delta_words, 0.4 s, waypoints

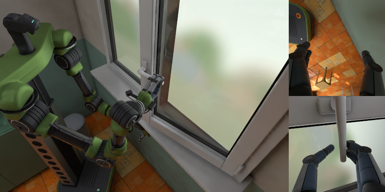R 59 524 595, 54 -22 81, -13 -98 -17, 13, tips 0 -15 145, 12 15 147, -12 15 147. L 31 1279 778, 2 100 -3, 100 -2 1, 126, tips 0 75 145, 12 -74 147, -12 -74 147. Camera 2081, 0 72 70, 100 0 0

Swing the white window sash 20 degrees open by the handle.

R left 19 down 1 near 31 tipaway 2 ccw 2 tipright 1 close 4t500500500i500494498m500498499 L right 0 tipaway 0
